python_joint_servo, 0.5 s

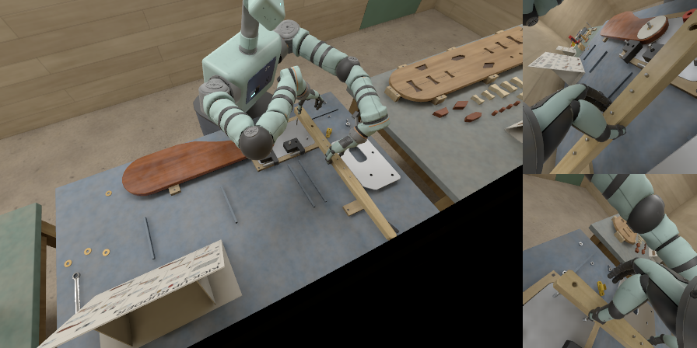R joints 106 51 -69 137 96 -76 78, 338 20 147, 0 0 -100, 50 86 0, 63, tips 13 2 104, 17 77 105, 3 77 105. L joints 96 19 -62 55 143 -97 -37, 524 -90 87, 0 -1 -100, 50 86 -1, 30, tips 13 -17 104, 17 -60 105, 4 -60 106. Torso joints 191. Base. Camera 628 -665 845, -32 41 -85, 81 59 -3
right.servo_j([1.843, 0.897, -1.199, 2.390, 1.680, -1.324, 1.363])
right.gripper.move(0.063)
right.move_thumb(0.013, 0.002, 0.104)
right.move_index(0.017, 0.077, 0.105)
right.move_middle(0.003, 0.077, 0.105)
left.servo_j([1.678, 0.326, -1.080, 0.959, 2.498, -1.689, -0.653])
left.gripper.move(0.030)
left.move_thumb(0.013, -0.017, 0.104)
left.move_index(0.017, -0.060, 0.105)
left.move_middle(0.004, -0.060, 0.106)
torso.move(0.191)
base.move(0.000, 0.000, 0.000)

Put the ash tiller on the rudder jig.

right.servo_j([1.797, 0.886, -1.222, 2.403, 1.613, -1.317, 1.365])
right.move_thumb(0.013, 0.001, 0.104)
left.servo_j([1.680, 0.326, -1.080, 0.958, 2.499, -1.691, -0.653])
left.gripper.move(0.015)
left.move_thumb(0.014, -0.046, 0.094)
left.move_index(0.017, -0.041, 0.099)
left.move_middle(0.004, -0.048, 0.101)
